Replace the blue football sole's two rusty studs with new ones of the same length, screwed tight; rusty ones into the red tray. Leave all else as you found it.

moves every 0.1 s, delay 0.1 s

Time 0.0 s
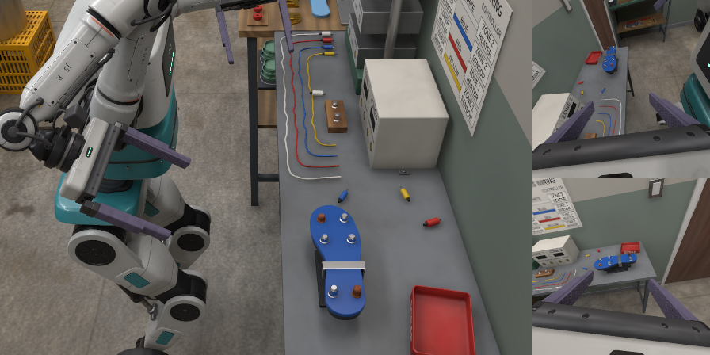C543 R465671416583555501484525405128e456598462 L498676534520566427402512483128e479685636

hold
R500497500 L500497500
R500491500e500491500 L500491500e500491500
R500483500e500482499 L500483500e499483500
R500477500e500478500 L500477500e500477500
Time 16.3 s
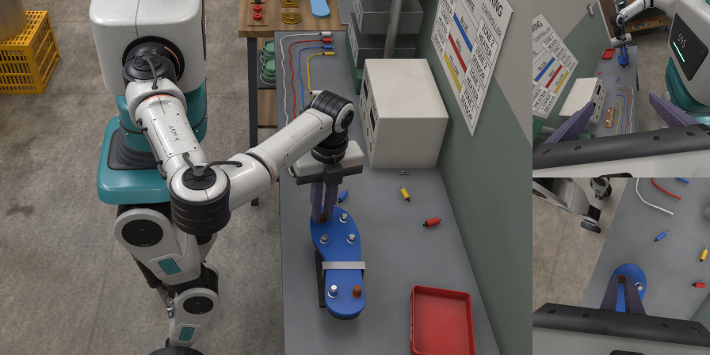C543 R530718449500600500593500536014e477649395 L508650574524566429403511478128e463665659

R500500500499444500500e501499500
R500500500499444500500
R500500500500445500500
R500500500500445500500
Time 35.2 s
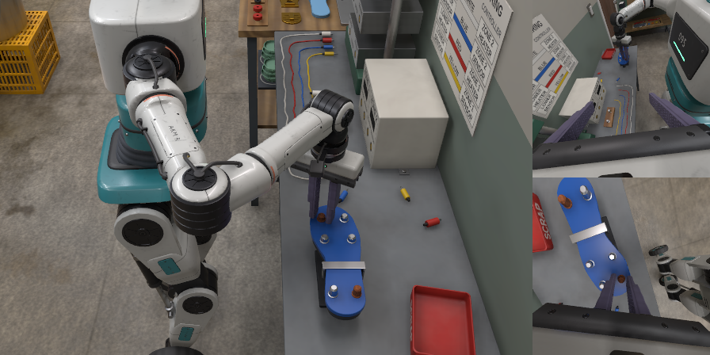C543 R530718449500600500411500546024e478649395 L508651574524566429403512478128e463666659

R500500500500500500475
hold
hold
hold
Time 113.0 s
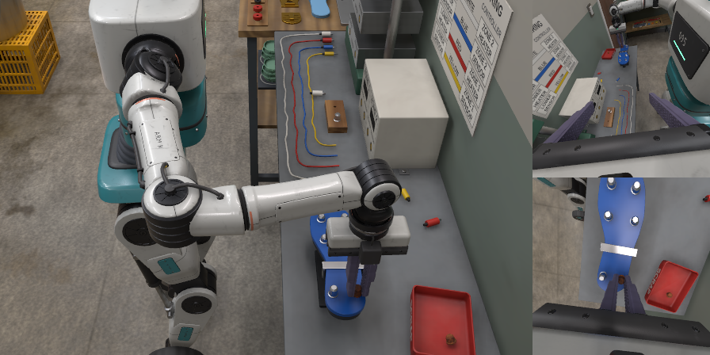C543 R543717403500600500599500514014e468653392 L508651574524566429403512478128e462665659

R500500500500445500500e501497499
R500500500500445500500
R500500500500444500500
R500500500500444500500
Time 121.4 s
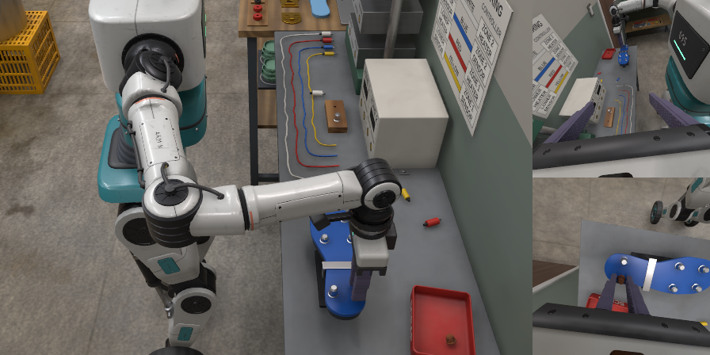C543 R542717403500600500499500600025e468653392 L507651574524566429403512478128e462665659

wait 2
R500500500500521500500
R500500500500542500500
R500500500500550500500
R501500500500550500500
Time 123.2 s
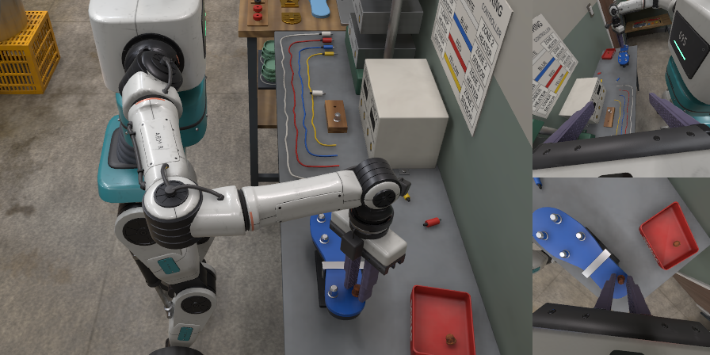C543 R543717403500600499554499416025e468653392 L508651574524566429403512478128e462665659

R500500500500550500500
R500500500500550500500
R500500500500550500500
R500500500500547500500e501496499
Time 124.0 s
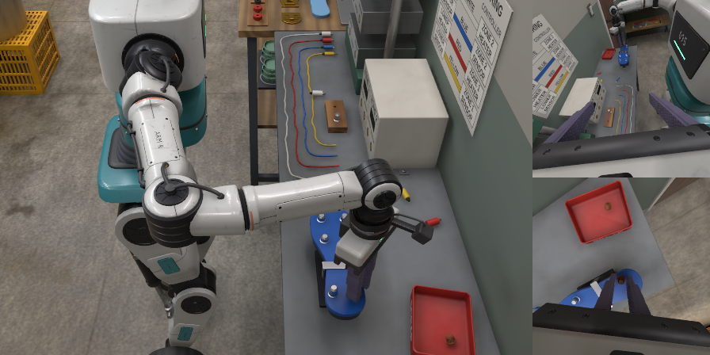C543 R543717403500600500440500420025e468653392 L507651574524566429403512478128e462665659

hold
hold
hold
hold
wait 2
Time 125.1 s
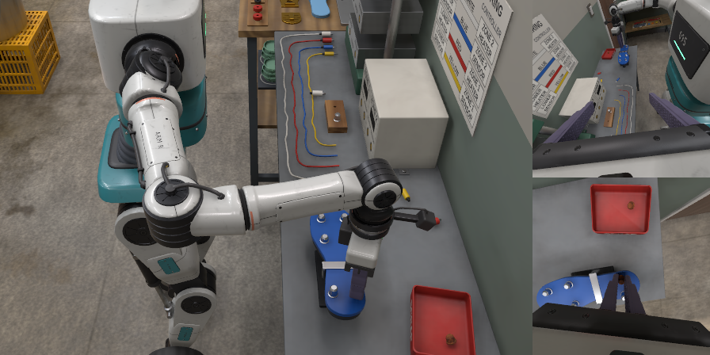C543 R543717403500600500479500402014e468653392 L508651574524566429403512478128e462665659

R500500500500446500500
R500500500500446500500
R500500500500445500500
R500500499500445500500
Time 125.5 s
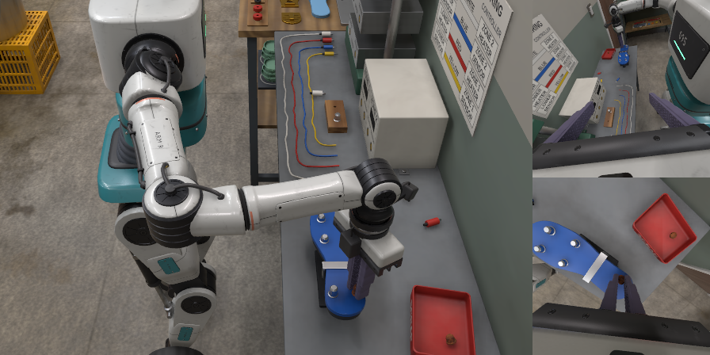C543 R543717403500600500557500418014e468653392 L507651574524566429403512478128e462665659

R500500499500446500500
R500500499500446500500
R500500499499446500500
R500500499499446500500
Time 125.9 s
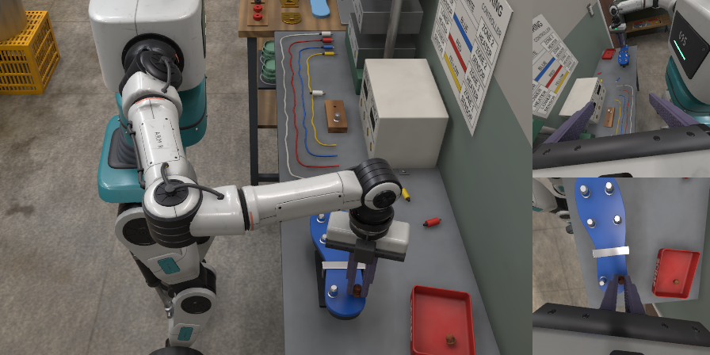C543 R543717403500600500599500486014e468653392 L507651574524566429403512478128e462665659

R500500500500445500500
R500499500500449500500
R500498500500468500500
R500497500
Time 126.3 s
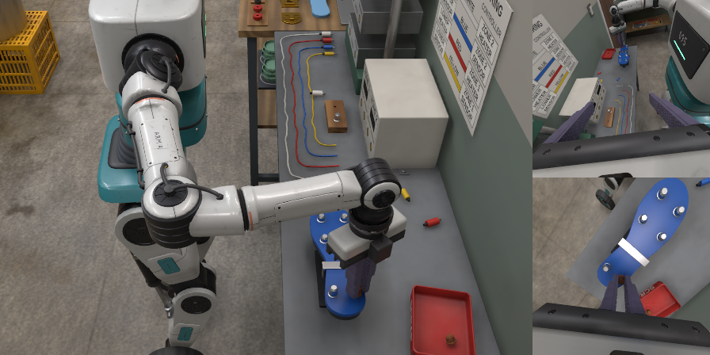C543 R542717403500600500582500558014e468653392 L508651574524566429403512478128e462665659

hold
hold
hold
R501497500499500500500e502506501 Le504502500
R503494499498501500500
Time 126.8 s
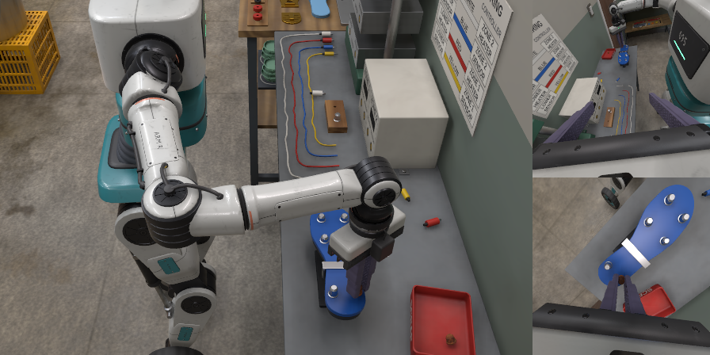C543 R543716403500600500579500561014e468653392 L508651574524566429403512478128e462665659

R509491499495502499500
R516489498490504497500
R523494498486506496500
R529499498484507495500
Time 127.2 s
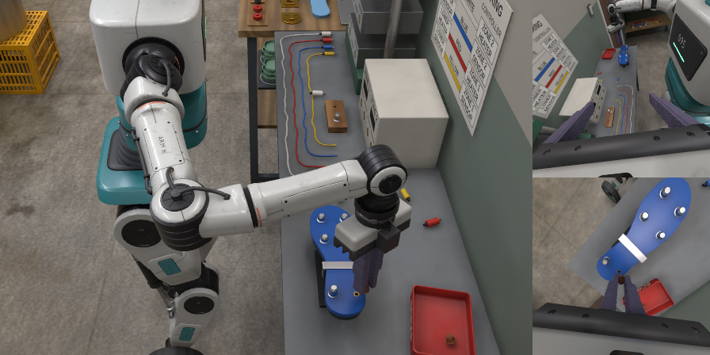C543 R546713402502600492581503558014e472656393 L507650574524566429403512478128e463665659

R531503497483508494500
R531505497483507493500
R531506497484507492500
R531506497484507491500
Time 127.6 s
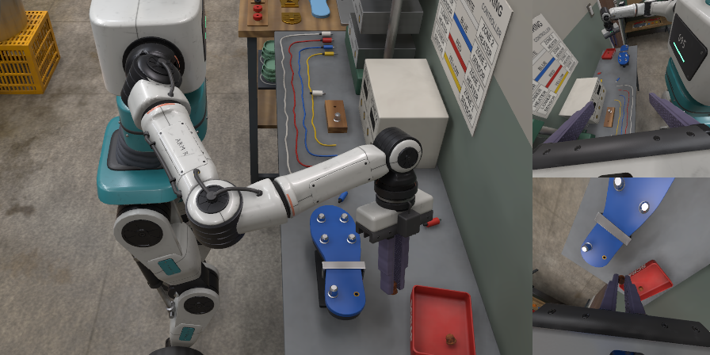C543 R559713401508594467588509547014e484661398 L508651574524566429403512478128e463665659

R530507497483506491500
R530508498483506491500
R529509498484506491500
R528510498484505491500e522507521
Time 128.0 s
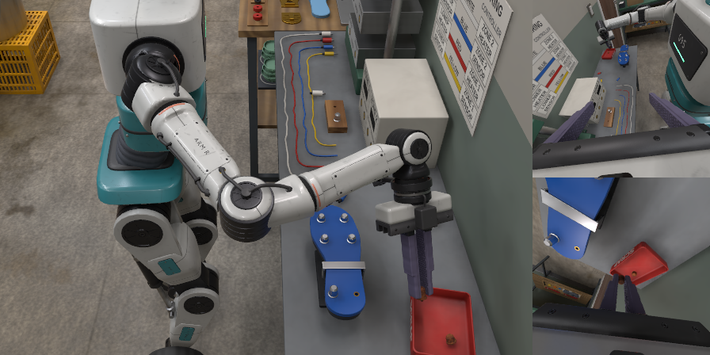C543 R573716400514582444593508535014e495666406 L507651574524566429403512478128e463665659

R527511498485505491500e521502521
R524511498486504491500e520502521
R517510498489503493500e513503516
R510507499493501495500e508502510
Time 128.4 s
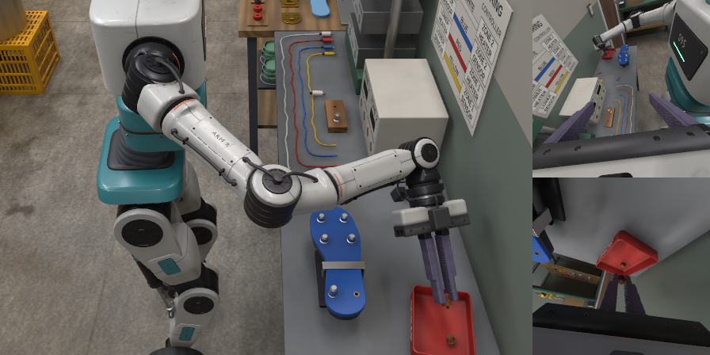C543 R584721399518565426596503526014e505668416 L508651574524566429403512478128e463665659

R505503499497500497500
R501501500499500499500
hold
hold
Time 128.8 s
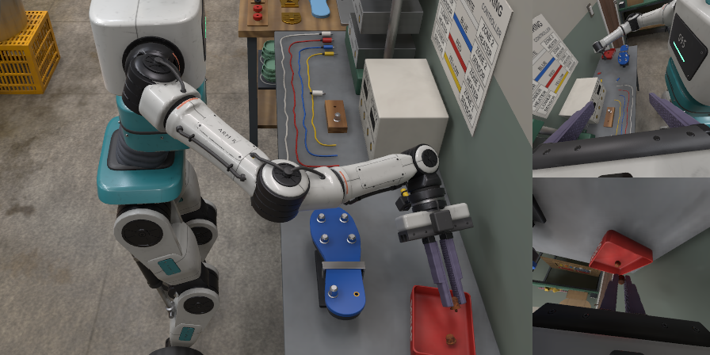C543 R587722399521559422597500525014e507669419 L507651574524566429403512478128e463665659

hold
hold
hold
R500501499
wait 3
R499506500e501498500
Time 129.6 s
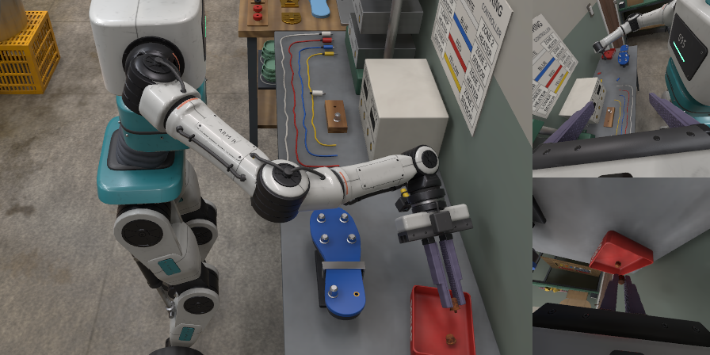C543 R587723399520559422597500525014e507669419 L508651574524566429403512478128e463665659

R499514499e503498502
R500521499e502499503
R500524500e503502505
R499519500e502503504
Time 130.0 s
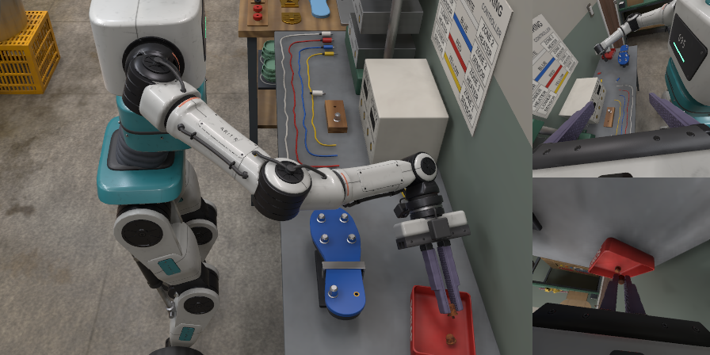C543 R587728398520559421597500525014e508669420 L507650574524566429403512478128e463665659

R500512500501500500520e502502503
R500505500
hold
hold
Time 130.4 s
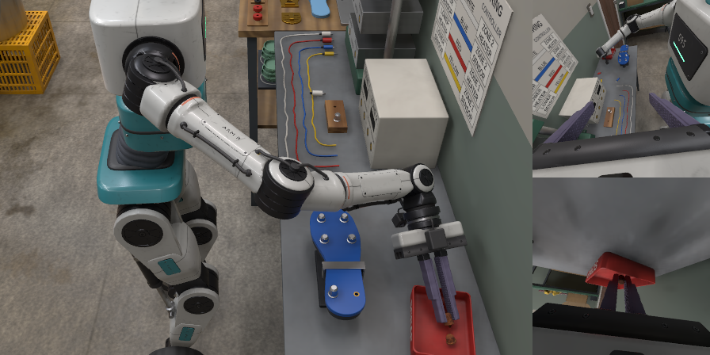C543 R587734398520559422597500525014e509670421 L508651574524566429403512478128e463665659

hold
hold
hold
hold
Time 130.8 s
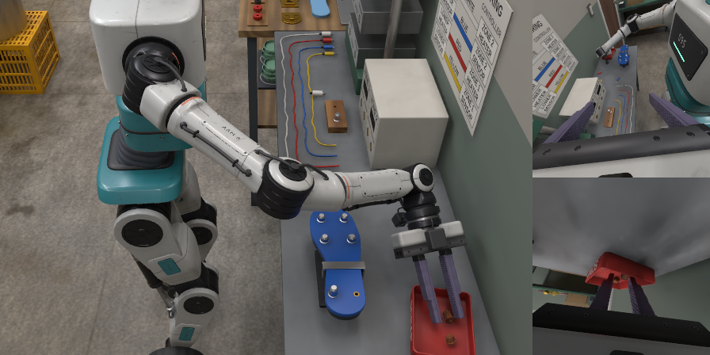C543 R587734398520559422597500525034e508670421 L508651574524566429403512478128e463665659

R496495504500499502500
R492488509502497504500
R486480518504495507500
R481474527505494509500
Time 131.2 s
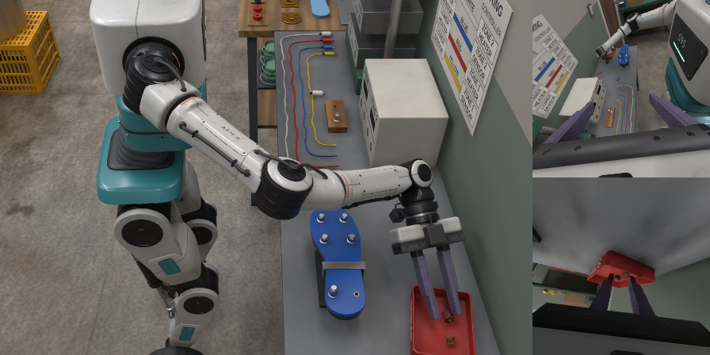C543 R585731400520561423596502527034e508668419 L508651574524566429403511478128e463665659

R479474536505493511500
R478477541506492512500
R479482545506492511500e504485501
R479485548506492511500e508485506
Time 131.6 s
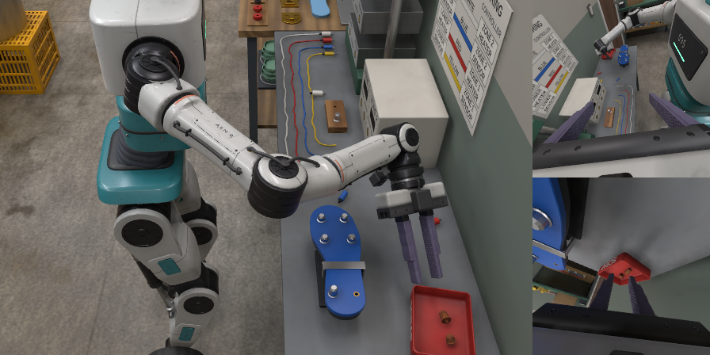C543 R576721415519570431591514538034e506662415 L508651574524566428403511478128e463665659

R481488551506491511500e512481511
R482490551507491511500e514476514
R482492552507491511500e515473516
R482494553507490510500e514473519
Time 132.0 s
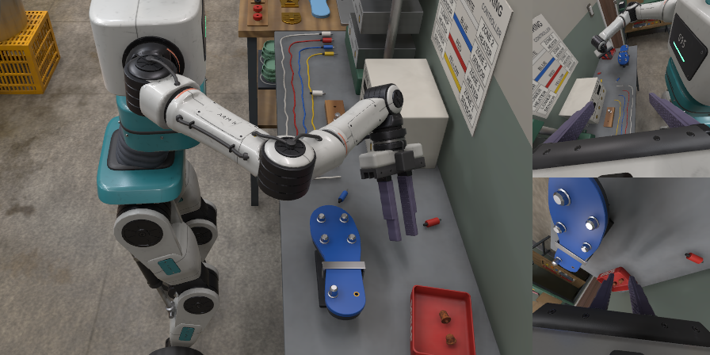C543 R568715436517578440582523552034e510654419 L508651574524566429403511478128e463665659

R483495553507490510500e514472522 Le502501499
R484497554507490510500e513474524
R485498554507490509500e512484524
R485498554508489508500e511492523
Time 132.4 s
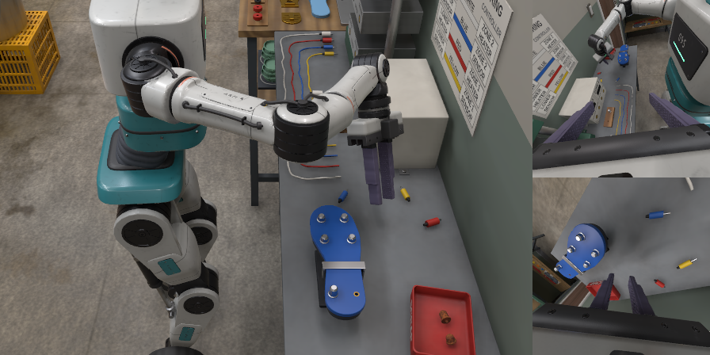C543 R560713459513586450569528566034e516642428 L507651574524566429403512478128e463666659

R485499554508489508500
R486500554508489508500
R487501554508489507500
R488502554508489507500
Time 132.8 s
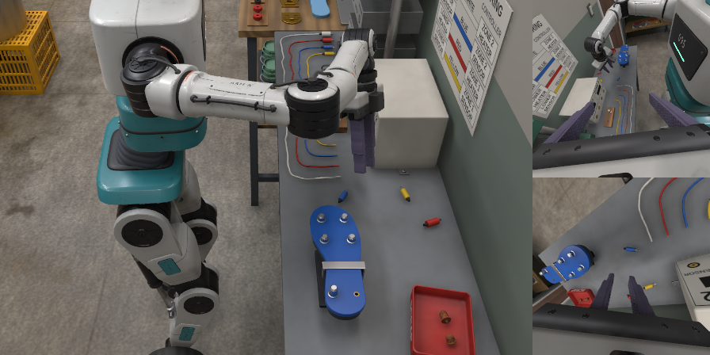C543 R554712483510592462554527580034e521641439 L507651574524566429403512478128e463666659

R488502554508488506500
R489503554508488506500
R490503554508488505500
R491504555508488505500
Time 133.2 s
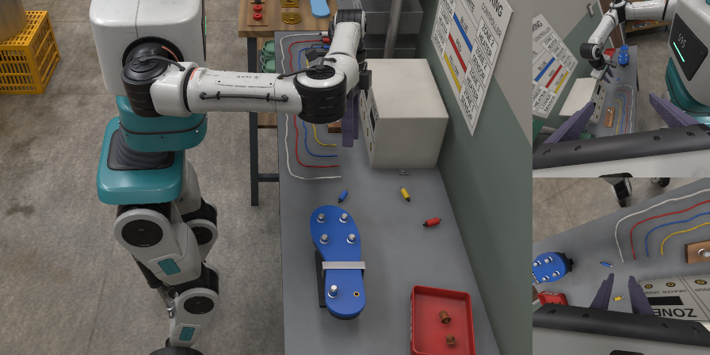C543 R549713507507596474536522591034e525642452 L507651574524566429403512478128e463666659

R492505555508487504500
R493505555509487504500
R496507554509488504500
R500509552509488503500
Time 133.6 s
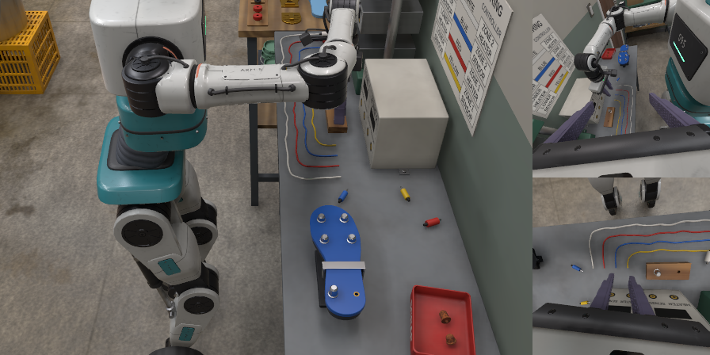C543 R546715531503599487517512598034e526646466 L507651574524566429403512478128e463666659

R505511544508490502500
R508512533506492501500
R507511519504495500500
R505508507502498500500
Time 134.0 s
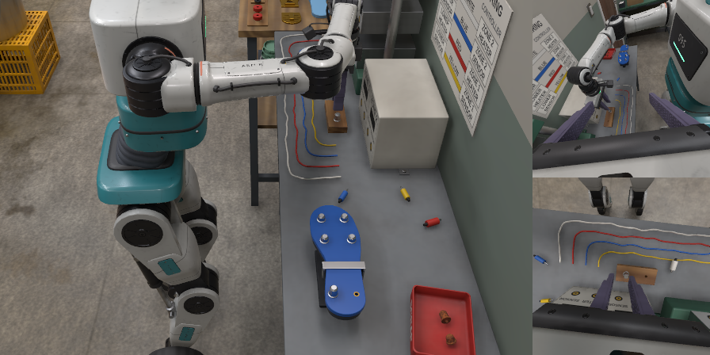C543 R547720550500600498501502600034e525650479 L507651574524566429403512478128e463666659

R503504501501499500500
hold
hold
hold
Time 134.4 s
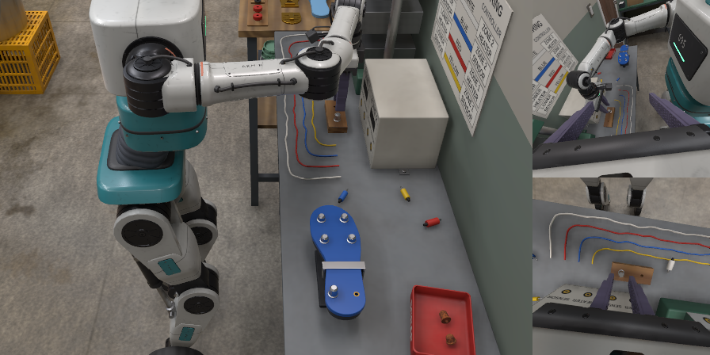C543 R548722552500600499499501600034e525652481 L508651574524566429403512478128e463666659

hold
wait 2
R500506500500500500497
R500512499500500500493
R500519499
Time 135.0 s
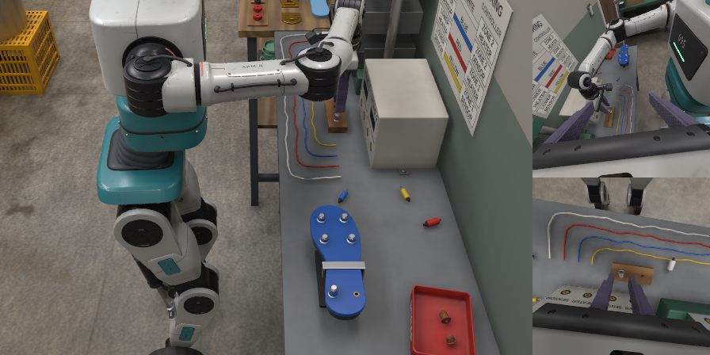C543 R548724552500600500499500600034e525652481 L507651574524566429403512478128e463666659

R500522499500500500491
R500519500
R500512500
R500505500
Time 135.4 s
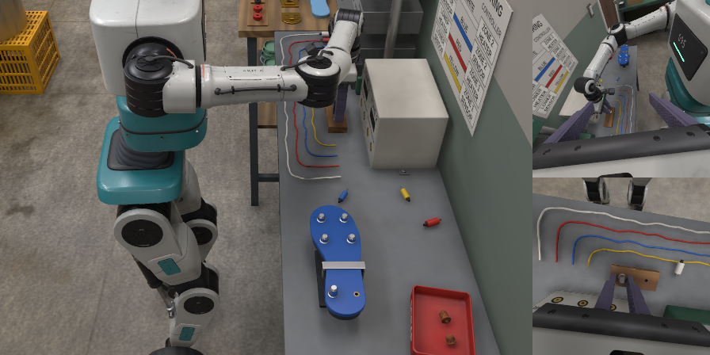C543 R548732551500600499499501600025e525656481 L508651574524566429403512478128e463666659

hold
R500500500
R500500500500500500475
hold
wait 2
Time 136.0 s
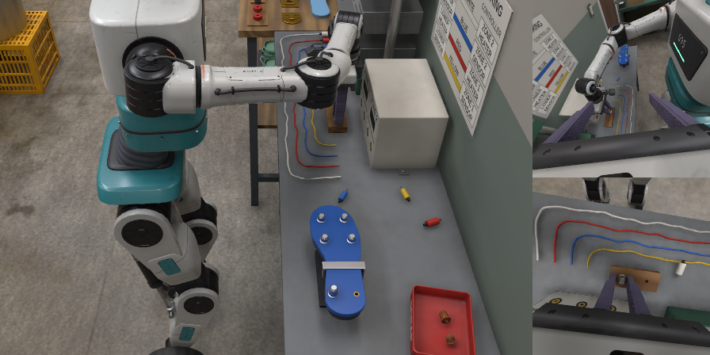C543 R548733551500600499499501600017e525657481 L508651574524566429403512478128e463666659

hold
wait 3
R500497499
R500492497
R500486486
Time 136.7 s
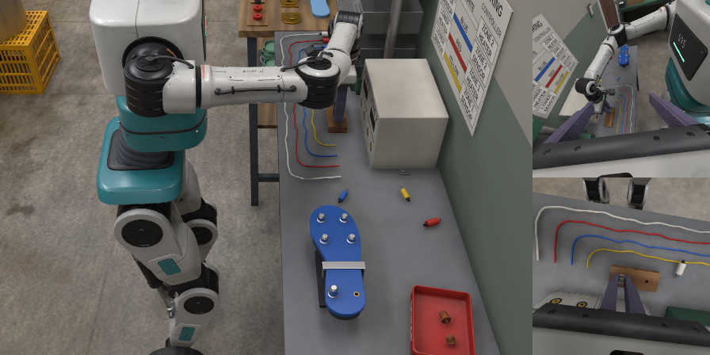C543 R548732551500600499499501600014e525657481 L508651574524566429403512478128e463666659

R499482474
R499482460500501500500
R498484451
R498486447
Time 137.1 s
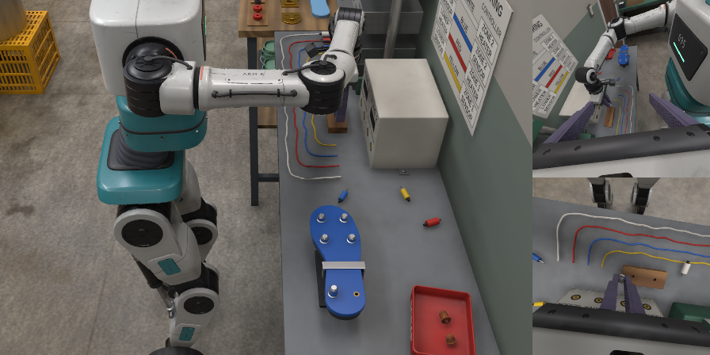C543 R548725541501600500499500600014e526653469 L508651574524566428403511478128e463666659

R498487445
R498489444500501501500
R498489445
R498490445
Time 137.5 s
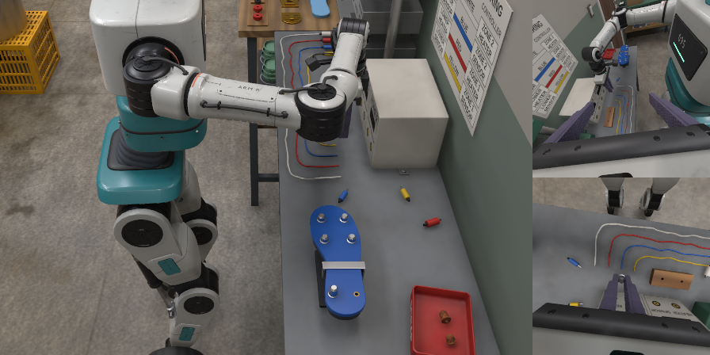C543 R547719517501600500500500600014e523650445 L508651574524566428403511478128e463666659

R498490445
R498490445499501501500e476493457
R498491444e473492459
R498491444
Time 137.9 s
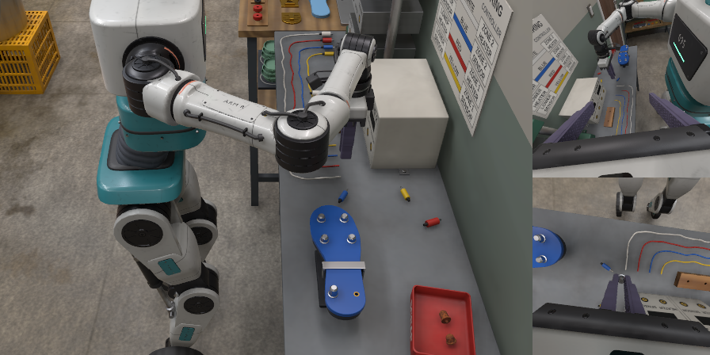C543 R546715493500600501501499600014e514648424 L508651574524566428403512478128e463666659

R498491445
R498491445
R498492445499501500500
R498492445
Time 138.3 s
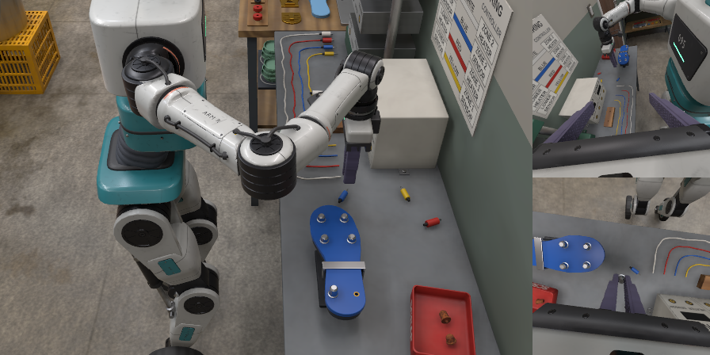C543 R545711469500600500501500600014e500647408 L508650574524566428403512478128e463666659

R498492445
R498493444
R499493445499501500500
R498493445
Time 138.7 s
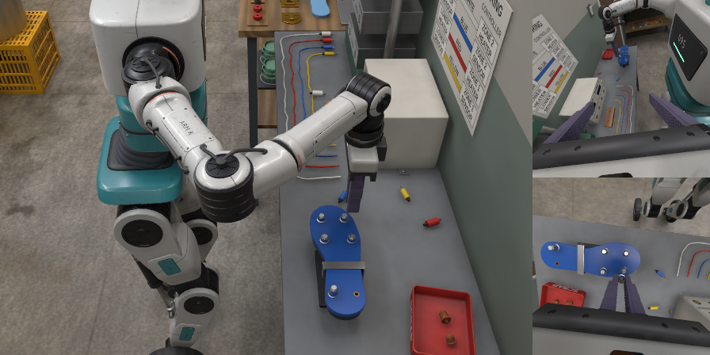C543 R544708444500600500502500600014e485647398 L507651574524566428403511478128e463666659

R498494445
R498495444499501500500
R498496445
R499500452
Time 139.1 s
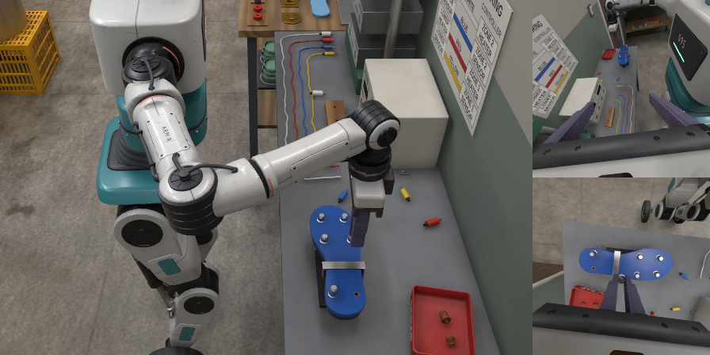C543 R543705420500600500503500600014e473648393 L507651574524566428403512478128e463666659

R499505462
R500507477
R500506490
R500504497
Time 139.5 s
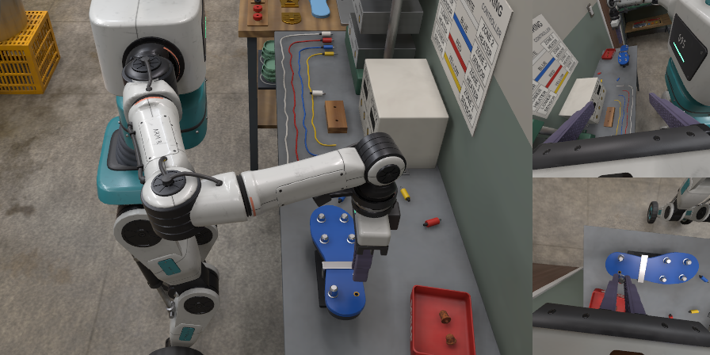C543 R542706404500600500504500600014e469649392 L507650574524566429403512478128e463666659

hold
hold
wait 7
R500499501
hold
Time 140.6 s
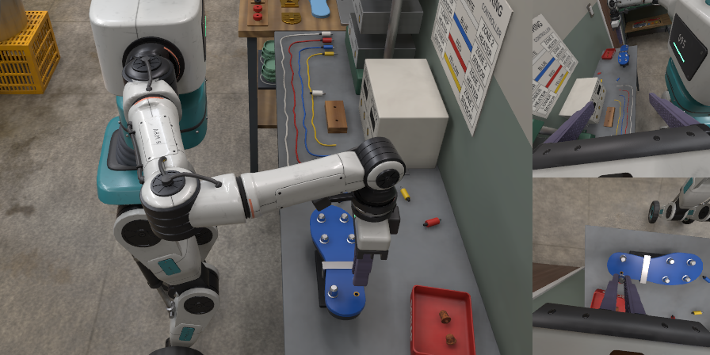C543 R542707403500600499504501600014e468649392 L508651574524566429403512478128e463666659

hold
hold
R501505500
R502511500
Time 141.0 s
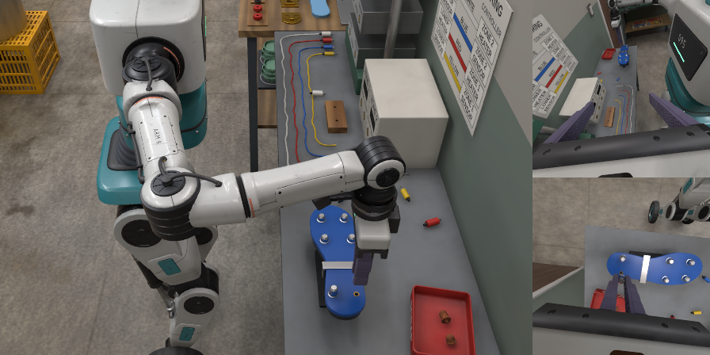C543 R543707403500600499504501600014e469649392 L507651574524566429403512478128e463666659

R502517500
R502519500
R502516500
R501512500
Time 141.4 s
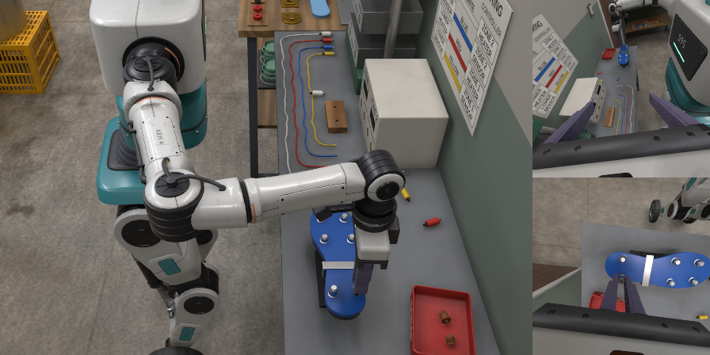C543 R543714403500600499504501600014e469650392 L508651574524566429403512478128e463666659

R500508500
R500505500
hold
R500504499
hold
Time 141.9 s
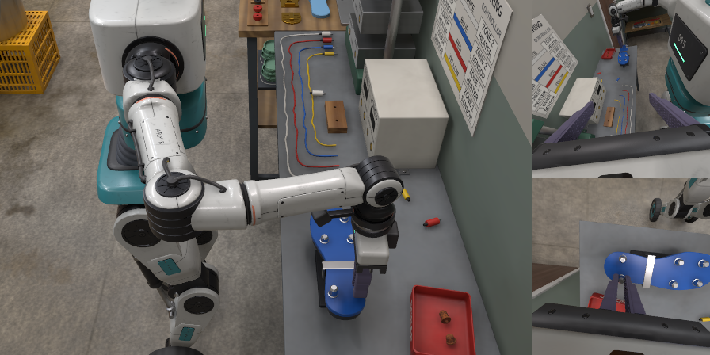C543 R543717403500600499504501600014e469650392 L507651574524566428403512478128e463666659

hold
hold
R500505500
R500504499
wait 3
R499504498
R499503499
R499504500
R499504501
R500504500
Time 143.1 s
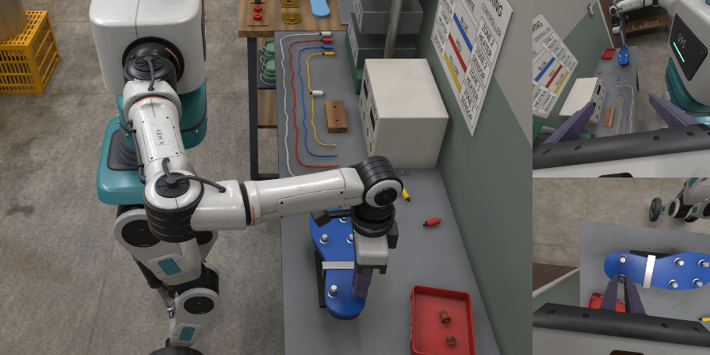C543 R543717403501600499504501600014e469650392 L507651574524566429403512478128e463666659

R500503501
R501504501
R501504500
hold
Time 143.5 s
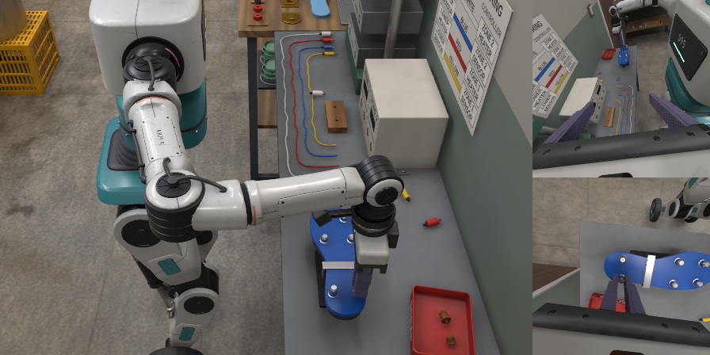C543 R543717403500600499504501600014e469650392 L507650574524566429403512478128e463666659

R502503499
hold
R501504498
R500504498
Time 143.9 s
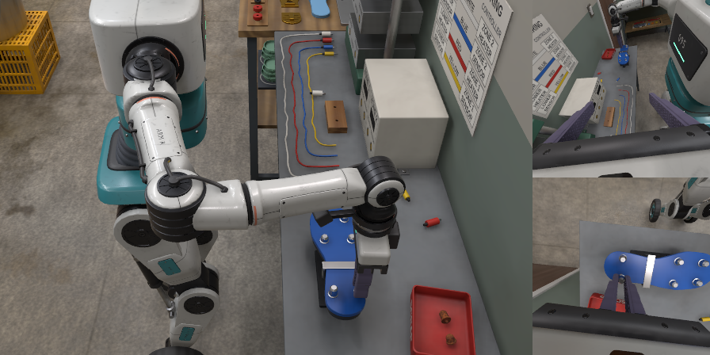C543 R544717403500600499504501600014e470650392 L507651574524566428403512478128e463666659

R500503497
R499503497
R497504498
R497504498
